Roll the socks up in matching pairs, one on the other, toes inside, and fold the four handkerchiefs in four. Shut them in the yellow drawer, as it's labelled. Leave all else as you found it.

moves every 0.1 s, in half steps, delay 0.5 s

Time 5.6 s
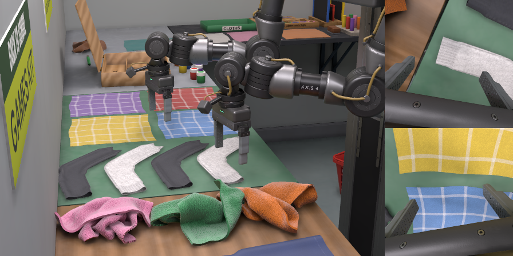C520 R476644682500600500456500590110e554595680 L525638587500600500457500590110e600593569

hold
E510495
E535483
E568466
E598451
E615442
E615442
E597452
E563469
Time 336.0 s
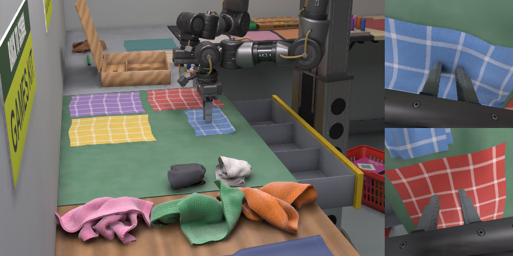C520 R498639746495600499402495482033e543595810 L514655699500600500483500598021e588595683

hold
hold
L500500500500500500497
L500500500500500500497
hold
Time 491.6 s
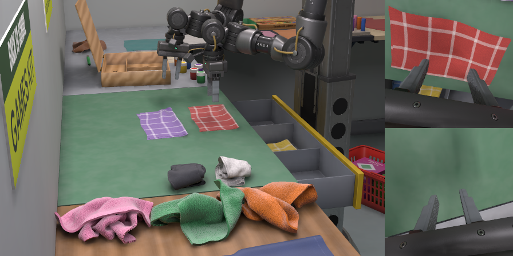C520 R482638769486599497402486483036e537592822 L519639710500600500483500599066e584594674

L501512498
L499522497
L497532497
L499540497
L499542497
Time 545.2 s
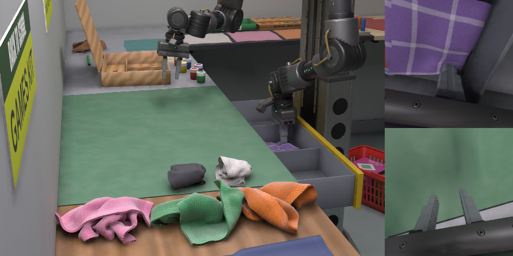C520 R482638769486599497402486483036e537592822 L580683721507600501483500598000e609593660

L500496500
L500494500
L501488498
L501482498
L498478499
L498474499
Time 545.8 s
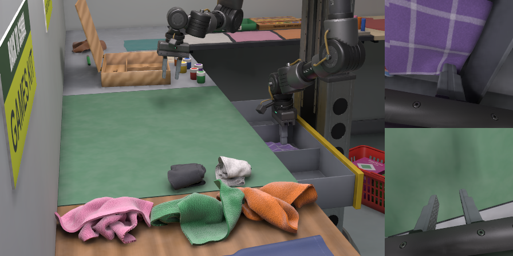C520 R482638769486599497402486483036e537592822 L580684721507600501483500598000e609593661

L499472497
L501470498
L499472497
L498472499
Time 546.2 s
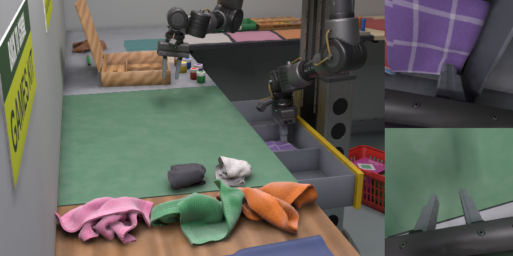C520 R482638769486599497402486483036e537592822 L580681721507600501483500598000e610593660

L496472494
L496470492499500502500
L496468488499500504500
L495466484499500504500
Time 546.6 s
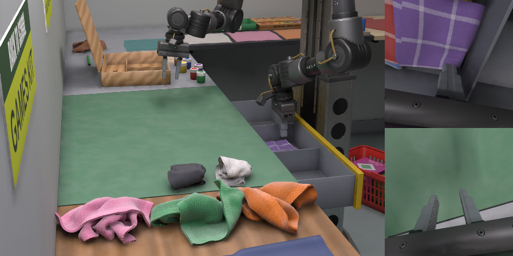C520 R482638769486599497402486483036e537592822 L579676721507600501483500598000e614592659

L493466483499500504500
L494470485499500504500
L496478488499500504500
L497484490499500504500
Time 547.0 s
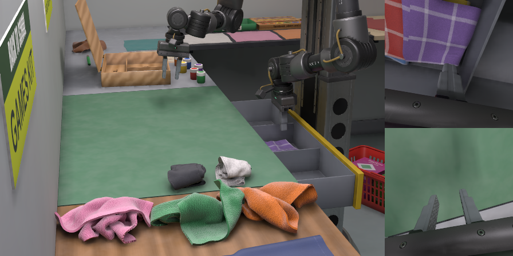C520 R482638769486599497402486483036e537592822 L579670720506600501483500598000e617592659

L498492495
hold
hold
L496488494499500502510
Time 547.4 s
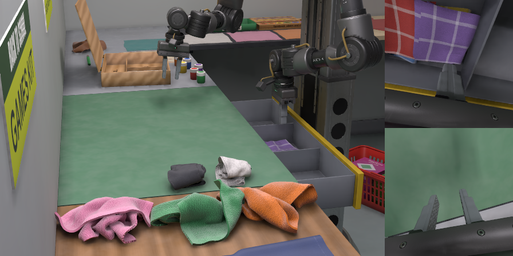C520 R482638768486599497402486483036e537592822 L578664717503600500483500598000e620590657

L491474489498500506500
L484454480495500509500
L477440473494500513508
L471434467493500514500e501492479
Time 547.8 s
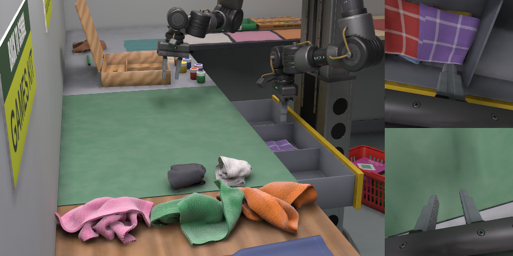C520 R482638768486599497402486483036e537592822 L577662715502600500483500598000e620590655

L467434459493502514505e508492482
L466442457494502511500e515492486
L468456457496500507505e517490489
L469470454e526492498
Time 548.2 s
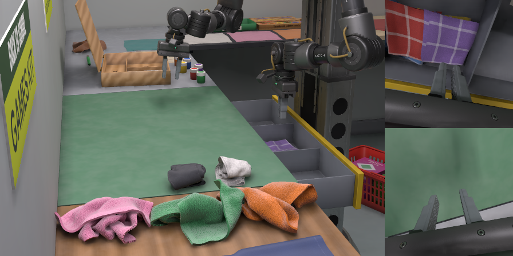C520 R482638769486599497402486483036e537592822 L576656713498600498483501598010e620589652

L469482449497500501506e535492508
L468488440
L468490434498500499506
L464492426
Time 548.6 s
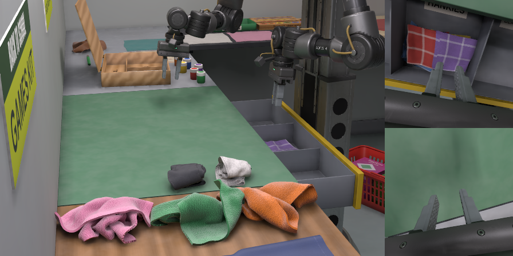C520 R482638769486599497402486483036e537592822 L569643705489599494483504598020e621587648

L462490419498500499505
L460490412
L460492406498500499506
L460492400
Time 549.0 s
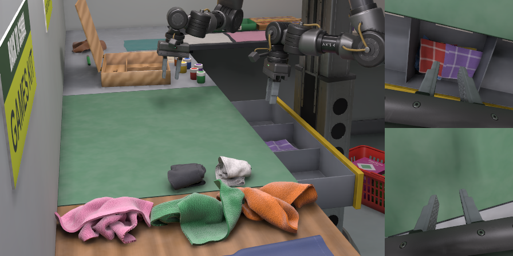C520 R482638768486599497402486483036e537592822 L563639695488599493483505598031e629585650

L460492395498498499506
L462494394
L460494393498500499506
L460494393
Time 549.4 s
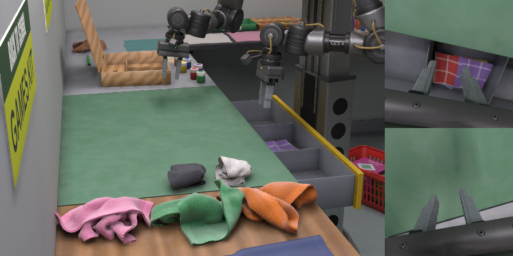C520 R482638768486599497402486483036e537592822 L555637677489599492483506598048e637587667

L460494393498500499505
L462496394
L462496394498500499506
L463496398
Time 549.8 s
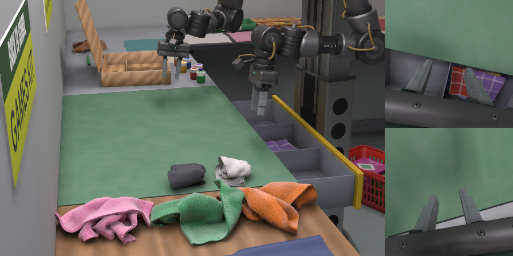C520 R482638769486599497402486483036e537592822 L549635658490599492483506598054e629591679

L464494401498500499506
L467494406
L470494409498500499505
L474496417
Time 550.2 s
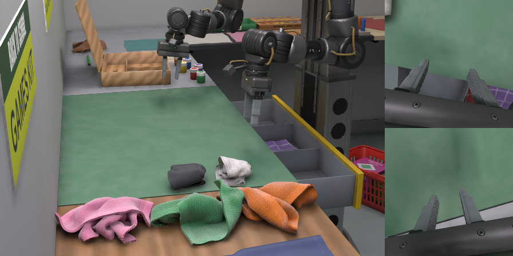C520 R482638769486599497402486483036e537592822 L541634637490599492483506598065e612595680

L475498426498498499506
L478498433
L482496443500500500506
L485496451
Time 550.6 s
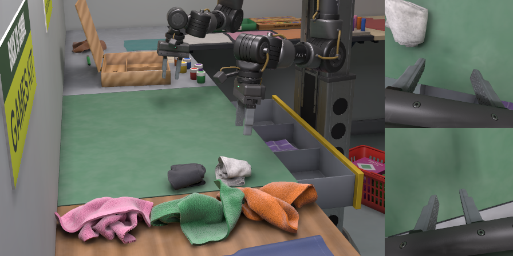C520 R482638768486599497402486483036e537592822 L535633617490599492483506598077e597595671

L488498460497500501506
L492500474
L495498484500500500500
hold
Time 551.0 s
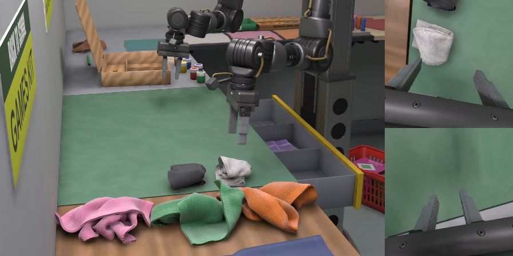C520 R482638768486599497402486483036e537592822 L530633601491599492483507598088e586592662

L499500497
hold
hold
hold
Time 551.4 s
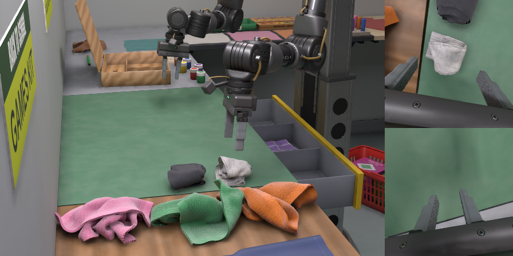C520 R482638768486599497402486483036e537592822 L527633593491599491483507598100e581590657

L500504500496498499500
L499512502494496498500
L499520502491492495500
L501528503489488494500
L499532502487488494500
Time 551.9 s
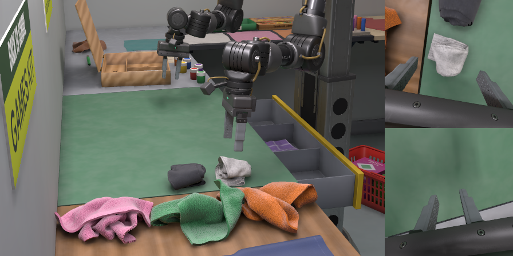C520 R482638768486599497402486483036e537592822 L527633592491599492483507598100e580590656

L499534502489488496500
L499532502491490497500
L499532502493494496500
L499528502
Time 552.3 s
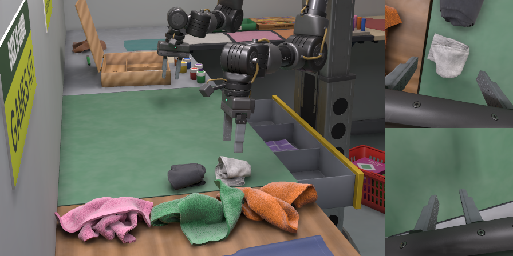C520 R482638769486599497402486483036e537592822 L526635592494599487479512597100e583590655

L500524500
L501522498
L499520497499500502497
L501520498
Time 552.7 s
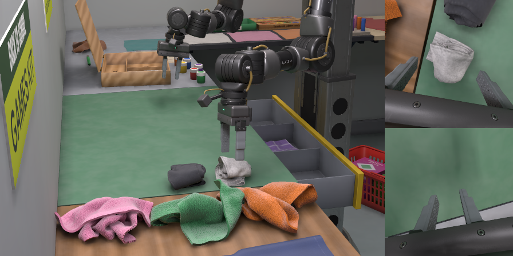C520 R482638768486599497402486483036e537592822 L526642592498598480473519594100e586590654

L501518498
L501514496
L499510497500500500491
L501508498
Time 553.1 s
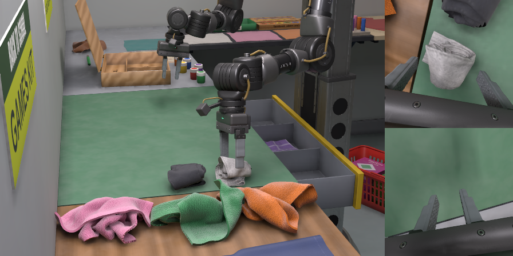C520 R482638768486599497402486483036e537592822 L526647592500598478472521594100e585590654

L500504500500500500491
L500502500
L500502500
L502502501500500500490
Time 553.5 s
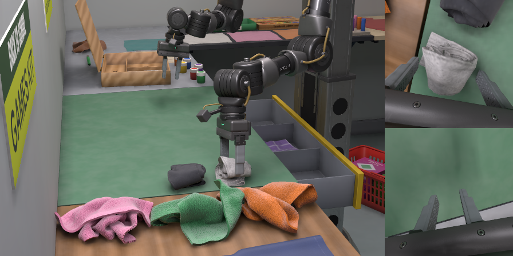C520 R482638768486599497402486483036e537592822 L526651592499597478472521594097e584590655

hold
L500502500
hold
L500500500500500500490
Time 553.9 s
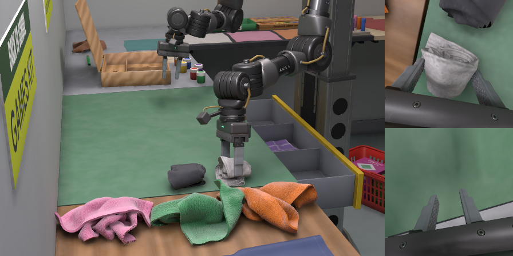C520 R482638768486599497402486483036e537592822 L526652591499598478472521594079e584590655

hold
hold
hold
L500502500500500500492
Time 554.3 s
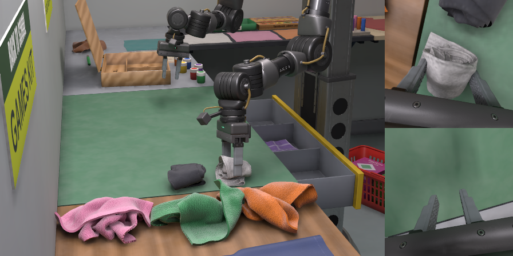C520 R482638768486599497402486483036e537592822 L526652591499598478472521594069e584590655

hold
hold
hold
L501500498500500500493
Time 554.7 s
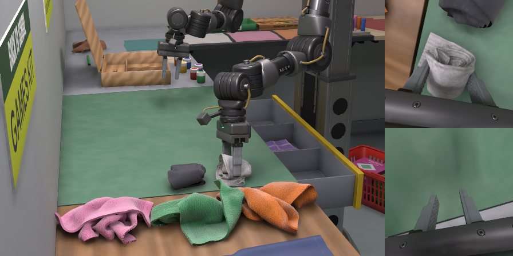C520 R482638768486599497402486483036e537592822 L526652591499598478472521594059e584590655

hold
L501502498
hold
L500500500500500500492
L500500500
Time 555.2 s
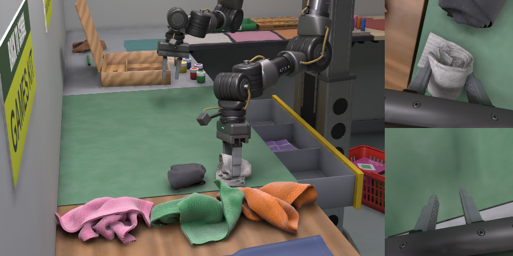C520 R482638768486599497402486483036e537592822 L526653591499598478472521594052e584590655

hold
hold
L500500500500500500493
hold
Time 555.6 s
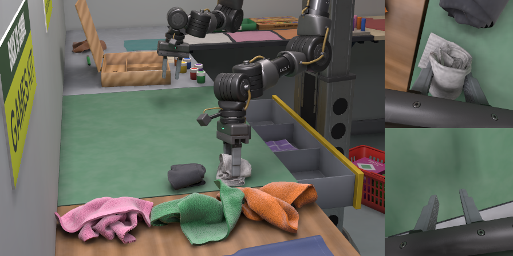C520 R482638768486599497402486483036e537592822 L526653591499598478472521594045e584590655

L501502498500500500492
hold
hold
hold
hold
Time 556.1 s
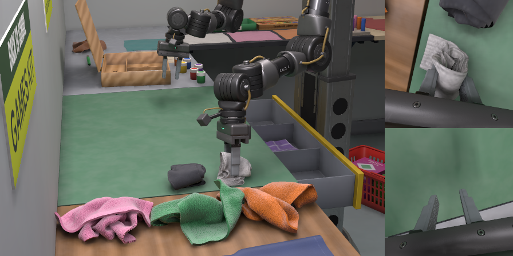C520 R482638768486599497402486483036e537592822 L526653591499598478472521594030e584590655

hold
L502496501
L504488501
L505478504502500501500
L504468506
L506460506504500501500
L506458506504502501500
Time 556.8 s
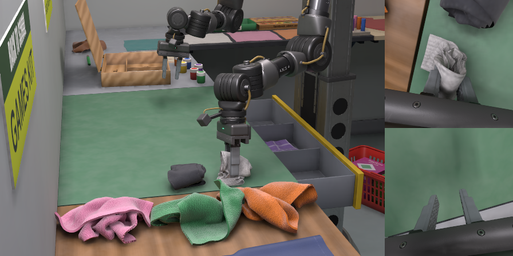C520 R482638769486599497402486483036e537592822 L526653591499598478472521594023e584590655

L506460506
L506464506503502499500
L507472504
L505480504
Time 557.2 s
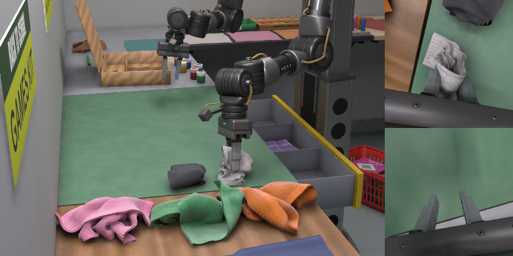C520 R482638768486599497402486483036e537592822 L527649592499598479472520594023e585591655

hold
hold
hold
hold
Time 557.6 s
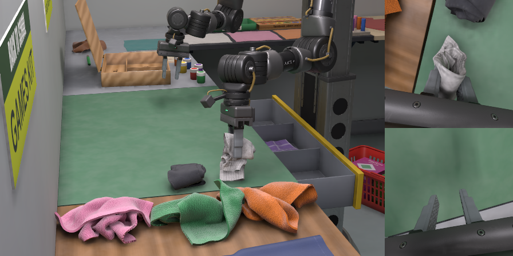C520 R482638768486599497402486483036e537592822 L529640593498598481473518595023e588591654

hold
hold
hold
hold
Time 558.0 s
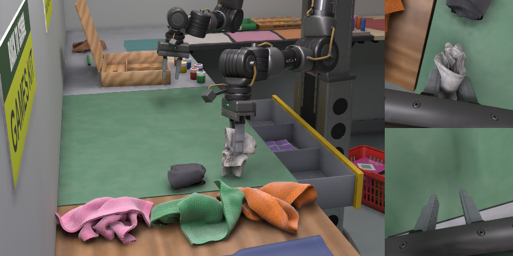C520 R482638768486599497402486483036e537592822 L529638593498598481473518595023e588591654

hold
hold
hold
hold
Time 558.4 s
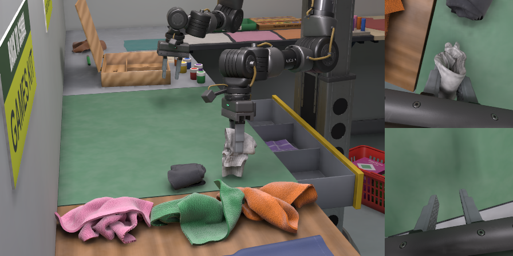C520 R482638768486599497402486483036e537592822 L529638593498598481473518595023e588591654

L507498504
L518498510
L531500519
L545500528501502498500
L558500539
L569500545499502496500
L578500550
L582500551499502496500
L586500553499502496500e589498535
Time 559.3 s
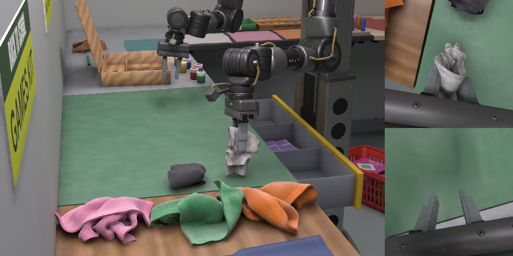C520 R482638768486599497402486483036e537592822 L534638596498598481473518595023e594592657

L586500553499502496500
L584500552499502496500
L578500550499502496500
L570500543
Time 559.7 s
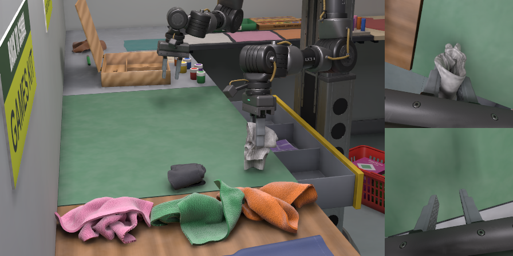C520 R482638768486599497402486483036e537592822 L546638604500598481475519595023e605594662

L561500538
L548500527501500498500
L538502519
L525506513
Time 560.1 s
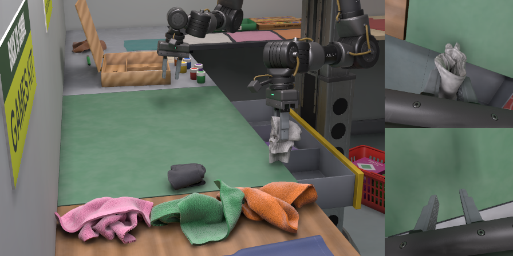C520 R482638768486599497402486483036e537592822 L563638615502598480477520595023e623592671

L518514508
L513526505
L513538505
L511546504
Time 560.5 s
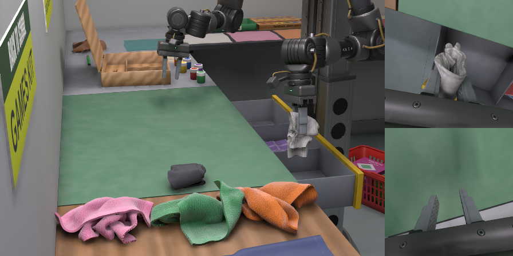C520 R482638769486599497402486483036e537592822 L576638623504598480477520595023e635589679

L509552503
L508560503
L508562503
L508560503
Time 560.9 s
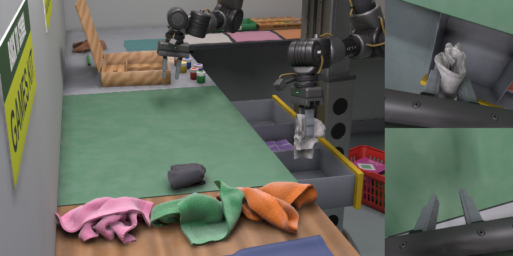C520 R482638768486599497402486483036e537592822 L580642625504598480478520595023e636589686

L506558502
L503552503
L502544505
L499538508
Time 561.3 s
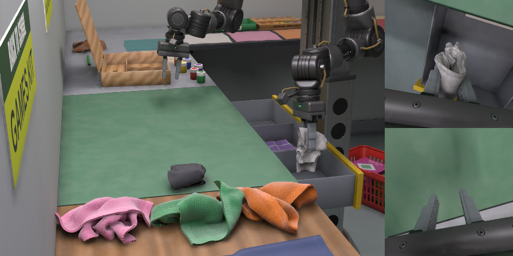C520 R482638769486599497402486483036e537592822 L582651625504598480477520595023e632590692

L498532512
L497528520
L495526526
L497526528
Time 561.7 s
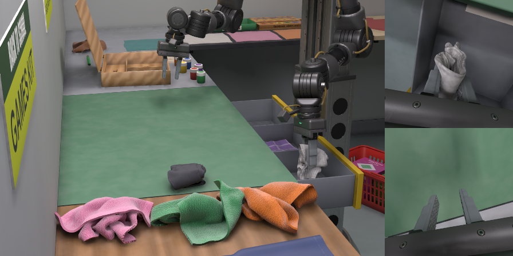C520 R482638769486599497402486483036e537592822 L583663626504598480478520595023e625591697

L496522530
L496520530
L494520530
L493520532502502501500
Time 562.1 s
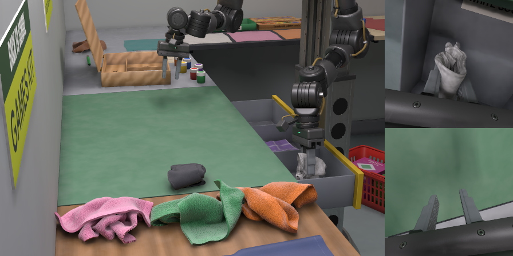C520 R482638768486599497402486483036e537592822 L583670628504598480478520595023e623591699

L495520534504502499500
L495518534506500500500e487498519
L495516532506500502500
L494514530506500502500
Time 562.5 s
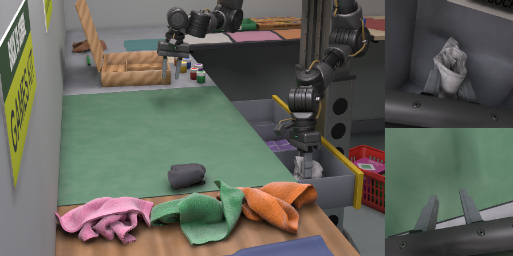C520 R482638768486599497402486483036e537592822 L582675634504598480478520595023e624591701

L495512526506500502500e503498503
L495508520e510498495
L498506512e511500493
Le506500496
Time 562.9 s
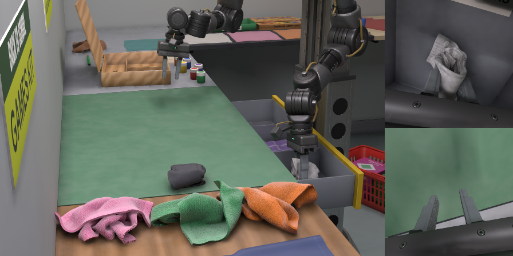C520 R482638768486599497402486483036e537592822 L581679641504598482478518596023e623591704

L501502503
hold
hold
L500498500
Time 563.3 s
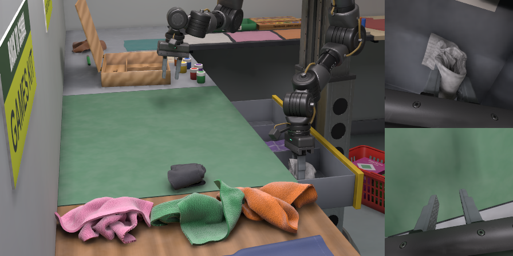C520 R482638769486599497402486483036e537592822 L580682646503599486478515596023e622590705

hold
Le513500486
Le537500460
L501500498e553496438
